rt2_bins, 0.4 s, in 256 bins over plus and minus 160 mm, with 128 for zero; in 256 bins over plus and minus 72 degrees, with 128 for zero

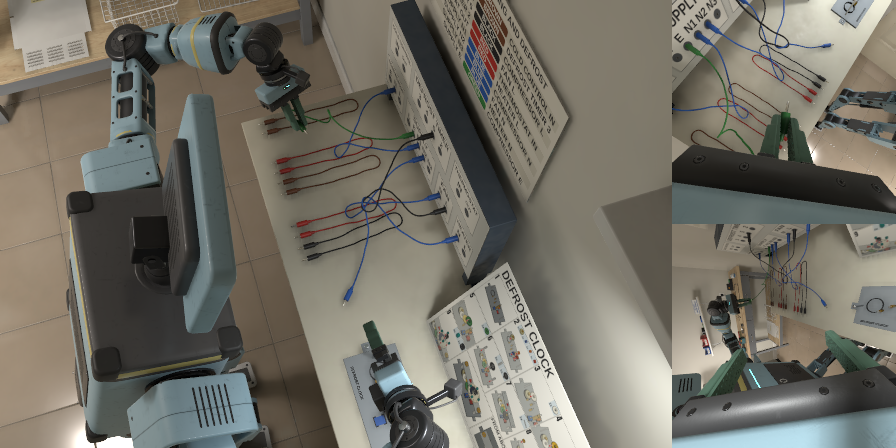R 407 -232 388, 2 84 -55, 23 -54 -81, 110. L 409 366 248, 19 -45 -87, -92 -39 0, 11. Base. Camera 257 -527 1623, 10 41 -91, 96 -29 -2

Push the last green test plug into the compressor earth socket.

0 128 128 128 128 128 128 0 174 180 124 127 128 150 254 128 128 128
